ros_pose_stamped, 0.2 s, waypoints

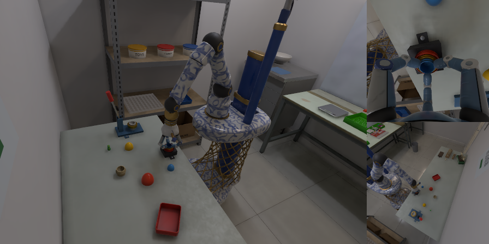R 441 116 823, 0 0 -100, 74 -68 0, 29, tips 0 -25 133, 19 10 132, -19 10 132. Base. Camera 808 829 1527, -43 -71 -56, -88 46 11
pose: {position: {x: 0.4415, y: 0.1156, z: 0.8228}, orientation: {x: 0.915, y: 0.403, z: 0.000, w: 0.001}}
gripper: {position: 0.0291}
thumb: {thumb_x: 0.0000, thumb_y: -0.0248, thumb_z: 0.1325}
index: {index_x: 0.0190, index_y: 0.0102, index_z: 0.1324}
middle: {middle_x: -0.0188, middle_y: 0.0099, middle_z: 0.1323}
base: {forward: 0.0000, left: 0.0000, turn_left: 0.000}

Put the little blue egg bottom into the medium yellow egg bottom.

pose: {position: {x: 0.4415, y: 0.1155, z: 0.8223}, orientation: {x: 0.915, y: 0.403, z: 0.001, w: 0.001}}
gripper: {position: 0.0264}
thumb: {thumb_x: 0.0000, thumb_y: -0.0247, thumb_z: 0.1335}
index: {index_x: 0.0180, index_y: 0.0102, index_z: 0.1324}
middle: {middle_x: -0.0187, middle_y: 0.0099, middle_z: 0.1333}
base: {forward: -0.0001, left: 0.0000, turn_left: 0.000}
